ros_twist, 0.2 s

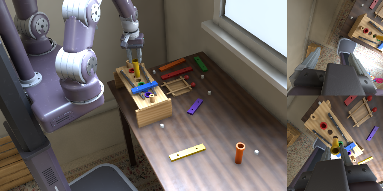R 409 39 959, 0 0 -100, 71 -70 0, 33. L 345 313 1063, 0 0 -100, 0 -100 0, 94. Base. Camera -196 -965 1743, 40 64 -65, 80 -60 -10

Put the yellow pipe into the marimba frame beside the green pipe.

right_twist: {linear: {x: -0.003, y: 0.001, z: -0.021}, angular: {x: 0.00, y: 0.00, z: 0.00}}
right_gripper: {position: 0.023}
left_twist: {linear: {x: 0.000, y: 0.000, z: 0.000}, angular: {x: 0.00, y: 0.00, z: 0.00}}
left_gripper: {position: 0.094}
cmd_vel: {linear: {x: 0.000, y: 0.000}, angular: {z: 0.00}}
